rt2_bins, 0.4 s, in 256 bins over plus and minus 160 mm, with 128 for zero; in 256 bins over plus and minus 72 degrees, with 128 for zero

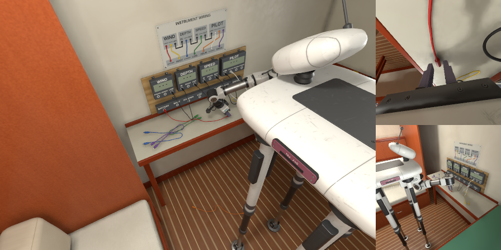R 658 -61 830, 1 -50 -87, 100 3 -1, 25. Base. Camera -188 524 1705, 69 -24 -68, -42 -90 -11

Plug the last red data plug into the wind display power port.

0 128 123 117 128 128 128 255 128 128 128
